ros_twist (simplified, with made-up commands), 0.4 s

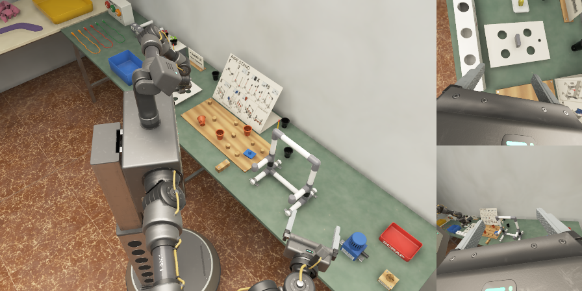R 478 -429 1411, 51 85 -11, 85 -52 -7, 110. L 164 763 911, -11 54 -83, 98 20 0, 99. Base. Camera 149 -856 2294, 10 64 -76, 99 -15 0

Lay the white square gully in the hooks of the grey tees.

right_twist: {linear: {x: 0.000, y: 0.000, z: 0.000}, angular: {x: 0.00, y: 0.00, z: 0.00}}
right_gripper: {position: 0.110}
left_twist: {linear: {x: -0.240, y: 0.090, z: -0.083}, angular: {x: -0.06, y: -0.02, z: 0.66}}
left_gripper: {position: 0.099}
cmd_vel: {linear: {x: 0.000, y: 0.000}, angular: {z: 0.000}}
